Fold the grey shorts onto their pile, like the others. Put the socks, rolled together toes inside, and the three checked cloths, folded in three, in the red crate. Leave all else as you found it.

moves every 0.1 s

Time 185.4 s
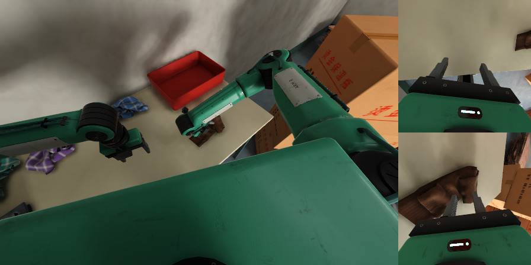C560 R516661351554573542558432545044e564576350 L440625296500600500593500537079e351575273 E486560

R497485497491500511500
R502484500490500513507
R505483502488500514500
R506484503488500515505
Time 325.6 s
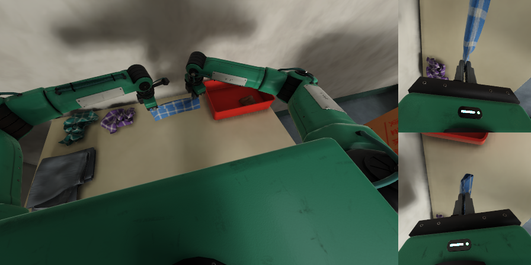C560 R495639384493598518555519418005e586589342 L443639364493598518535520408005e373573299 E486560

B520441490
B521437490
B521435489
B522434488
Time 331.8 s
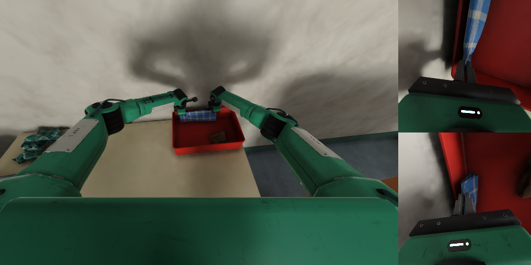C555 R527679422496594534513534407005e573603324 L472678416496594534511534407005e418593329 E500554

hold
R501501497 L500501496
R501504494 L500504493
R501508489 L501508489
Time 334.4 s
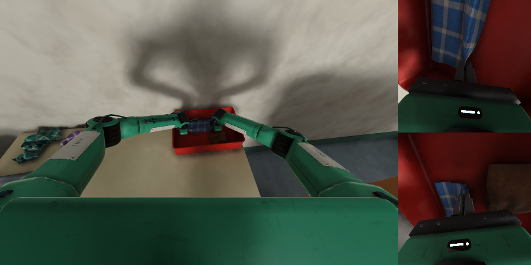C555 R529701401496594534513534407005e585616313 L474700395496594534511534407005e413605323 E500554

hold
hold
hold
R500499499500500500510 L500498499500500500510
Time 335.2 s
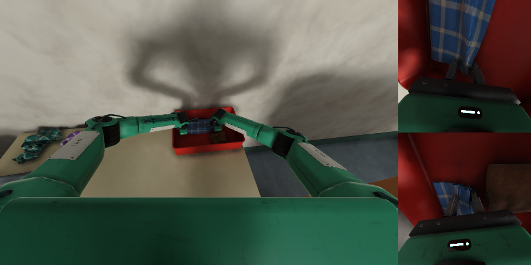C555 R529700401496594534513534407036e586616313 L474699395496594534511534407036e412605323 E500554

L500497498
hold
hold
R500498498
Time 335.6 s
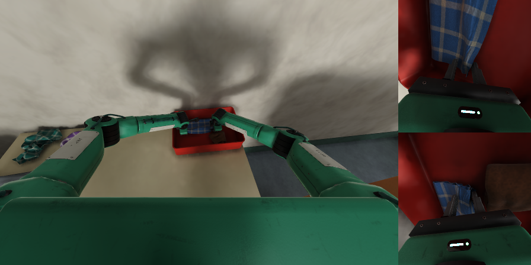C555 R529700401496594534513534407036e586616313 L474699394496594534511534407036e412604323 E500554

hold
hold
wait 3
R501496497 L500496497
R501492495e505495502 L501492494
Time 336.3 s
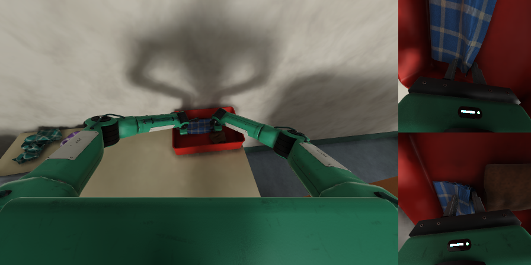C555 R530699400496594534513534407036e587616313 L474698394496594534511534407036e412604323 E500554

R501485491 L501485490
R501480487499500500500 L502480487499500500500
R502475483498500500500 L502475484498500500500e489486503
R502472483497500500500 L502472483497500500500
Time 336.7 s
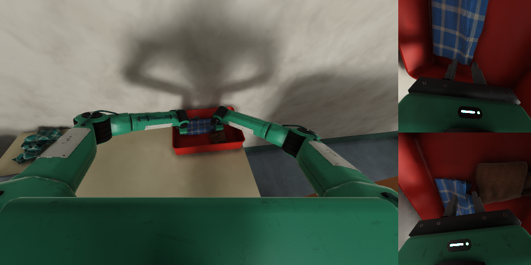C555 R530690394496595532513533406036e594613313 L475689388496595532511533406036e406600324 E500554

R503470484496500500500 L502470483496500500500
R503470484496500500500 L502470484496500499500
R502470484495500499500 L502470484495500499500
R502470484494500499500 L502470484494500499500
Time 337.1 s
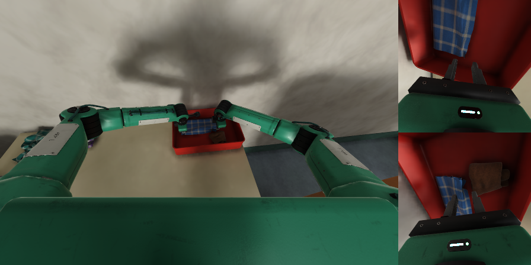C555 R531677388497596526513526404036e601608312 L476676381497597526511526404036e400594325 E500554

R501472485495500499500 L502473485495500499500
R502477486495500499500 L501476487496500500500
R501484490 L501483490496500500500e499490503
R501490494498500500500 L501490494
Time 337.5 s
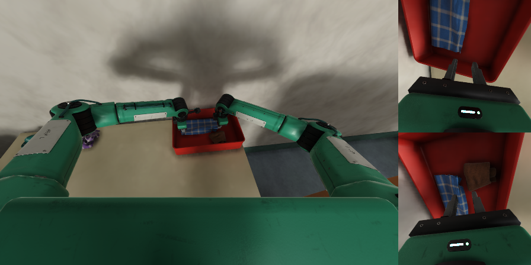C555 R531669383498598521514521403036e604605313 L476668377498598520511520403036e398589325 E500554

L500495497
R501498499
R500499499
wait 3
L500500499
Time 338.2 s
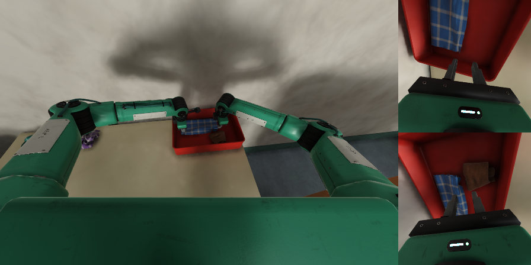C555 R531668383497598520514520403036e604604313 L476667376498598520511520403036e397588325 E500554

R500500499
hold
hold
hold
R500497498499500500500 L499496497499499499500
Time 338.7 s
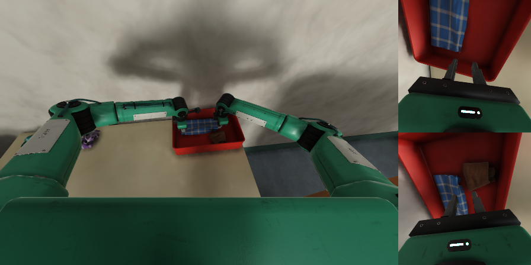C555 R531668383497598520514520403036e604604313 L476667376498598520511520403036e397588325 E500554

R500495498497500501500 L497493494497498499504
R501490497494501502500 L493486488494495497500
R501487496491501503500 L490481484492493496508
R501484494488502504500 L485481482490491495500
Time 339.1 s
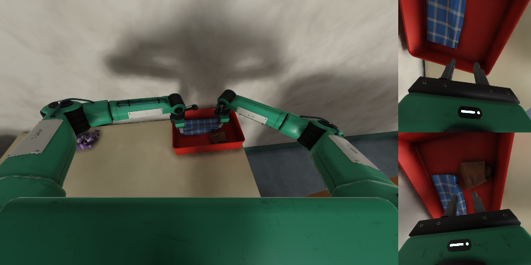C555 R532665382495599511512512401036e604603314 L473662372500599512518512402045e393586324 E500554

R501484494488502505500 L480484483490490495500
R500485495492502505500 L475490488493489496500
R500486495496501504500e502494502 L472496493497489497500
R499486495498501504500 L469499495500489498500
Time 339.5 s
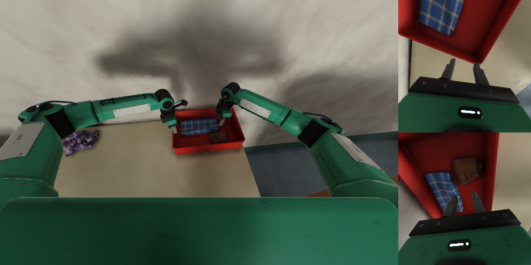C555 R532659380488599500509501400036e605601315 L465658368505600502532501405045e382585318 E500554

R500487495499501505500 L466499495501489498503
R499488495500501505500 L463499495501490498500e473495480
R499488495500502504500 L459499495501490498500e472495477
R499489495500502504500 L456499496502489498500e472494475
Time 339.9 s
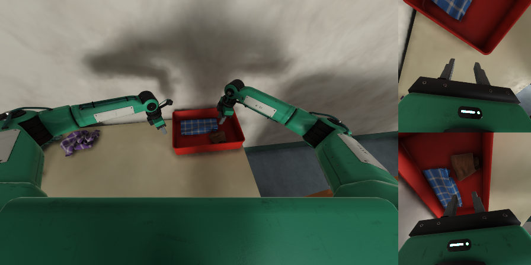C555 R531654378481598499507500400036e608600313 L447658366508600505548500412048e370583309 E500554

R499490495499501505500 L453499495502489499500
R499491494499501505500 L450499495501489499500
R499491494500501504500 L448499495501489498500
R499493495500501504500 L451499496501490498500
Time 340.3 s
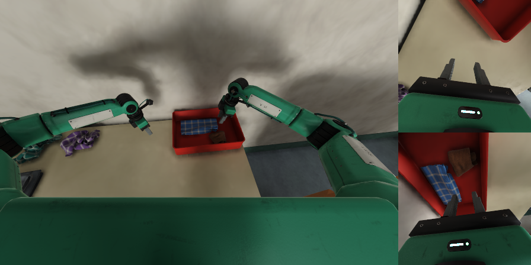C555 R531650376475597499506500400036e611600311 L426658365510599508562500422048e357581296 E500554

R498495495499501504500 L456499496501492499500
R499496496 L468500497501494499500
R500497498500501501500 L480499498
L492499499500499500500
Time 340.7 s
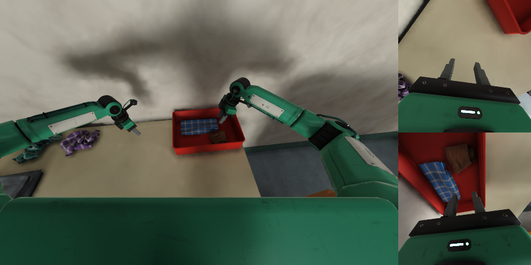C555 R530648375471596498505500400036e612600311 L412658364511599510569500428048e351579287 E500554

L499499499
hold
hold
hold
hold
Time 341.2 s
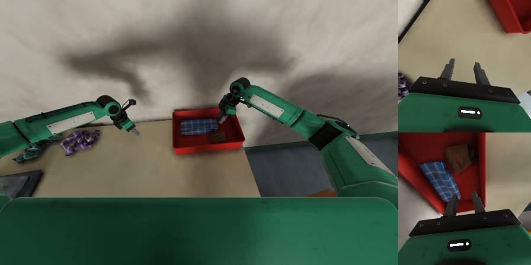C555 R530648375471596499504500400036e612600311 L410658364511599510569500428048e351579287 E500554

R501499498
R502499498 L502498499
hold
hold
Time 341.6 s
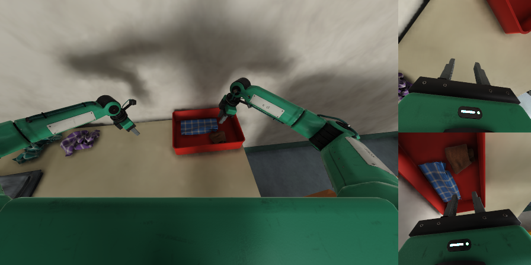C555 R530648375471596499504500400036e613600310 L411658364511599510569500428048e351579287 E500554

hold
B500502500
B499509501
B498518503
B498528505
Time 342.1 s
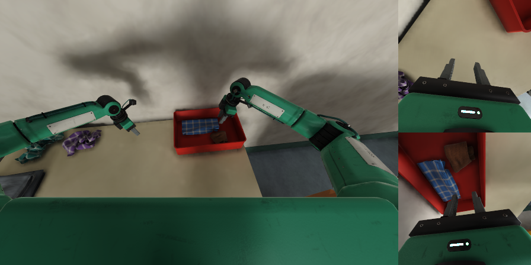C555 R530648375470596499504500400036e611600310 L410658364510599510569500428048e349579286 E500554

B497537507
B496545508
B495551509
B495557510
